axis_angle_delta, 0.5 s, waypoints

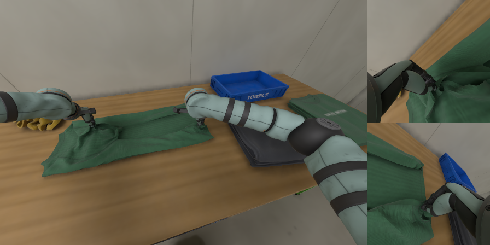R 630 -71 48, -1 0 -100, 92 -40 -1, 0, tips 10 37 103, 17 34 102, 3 41 106. L 618 407 56, 0 0 -100, -91 -41 0, 0, tips 13 -31 105, 18 -40 105, 4 -38 105. Base. Head 0 28. Camera 233 1 441, 72 0 -70, 0 -100 0

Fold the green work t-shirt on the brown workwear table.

right position: 2.1 0.5 -0.9; rotation: 0.02 -1.00 -0.09 0.2; thumb: 0.6 2.4 -1.3; index: -0.2 -1.3 -0.8; middle: 0.1 -1.1 -0.7
left position: 2.3 0.5 -1.2; rotation: -0.91 0.21 0.35 0.2; thumb: 0.4 -3.0 -1.5; index: -0.3 1.9 -1.1; middle: 0.1 1.1 -0.7
base: 0.0 0.0 0.0
